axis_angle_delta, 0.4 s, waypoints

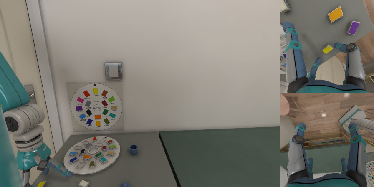R 360 -454 404, 0 0 -100, 0 100 0, 126, tips 0 -73 123, 72 0 123, 0 72 123, -72 0 123. L 113 528 29, 0 0 -100, -56 -83 0, 51, tips 0 32 123, 93 0 112, 0 -32 123, -96 0 109. Base. Head 49 15. Camera 137 70 399, 64 73 -25, 75 -66 0

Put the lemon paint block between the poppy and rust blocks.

right position: 0.0 0.0 0.0
left position: -0.1 0.1 -1.5; gripper: 3.3; thumb: 0.0 -0.9 0.0; index: 0.3 0.0 -0.2; middle: 0.0 1.0 0.0; ring: -0.1 0.0 -0.1
base: 0.0 0.0 0.1
